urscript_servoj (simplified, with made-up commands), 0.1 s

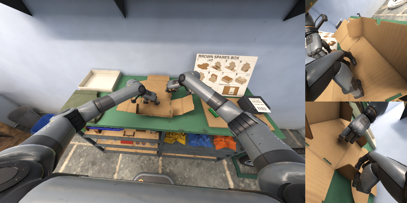R joints 50 33 -44 71 75 -54 -60, 703 -96 52, 34 -4 -94, 13 99 0, 0, tips 17 37 107, 24 51 109, 6 44 67, -13 40 59. L joints 45 36 -53 83 79 -53 -53, 609 49 4, 18 -1 -98, -4 100 -2, 29, tips 17 -15 108, 27 -77 109, 6 -44 75, -13 -40 67. Torso joints 718. Base. Head 4 50. Camera 123 7 609, 64 4 -77, 7 -100 0
right: servoj([0.8649, 0.5696, -0.7686, 1.2356, 1.3063, -0.9416, -1.0467])
right: rq_move(255)
right: set_thumb([0.017, 0.037, 0.107])
right: set_index([0.024, 0.051, 0.109])
right: set_middle([0.006, 0.044, 0.067])
right: set_ring([-0.013, 0.040, 0.059])
left: servoj([0.7915, 0.6317, -0.9233, 1.4472, 1.3874, -0.9319, -0.9193])
left: rq_move(178)
left: set_thumb([0.017, -0.015, 0.108])
left: set_index([0.027, -0.077, 0.109])
left: set_middle([0.006, -0.044, 0.075])
left: set_ring([-0.013, -0.040, 0.067])
set_torso([0.718])
set_base([0.000, 0.000, 0.0000])
set_head([0.0710, 0.8743])

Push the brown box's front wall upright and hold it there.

right: servoj([0.7972, 0.6403, -0.7706, 1.4196, 1.2362, -0.9399, -0.9387])
right: rq_move(254)
right: set_thumb([0.020, 0.050, 0.100])
right: set_index([0.023, 0.038, 0.100])
right: set_middle([0.006, 0.044, 0.065])
right: set_ring([-0.013, 0.041, 0.058])
left: servoj([0.7881, 0.6116, -0.9425, 1.4058, 1.3747, -0.9205, -0.9335])
left: rq_move(154)
left: set_thumb([0.017, -0.010, 0.107])
left: set_index([0.028, -0.089, 0.114])
set_torso([0.717])
set_base([0.000, 0.000, -0.0007])
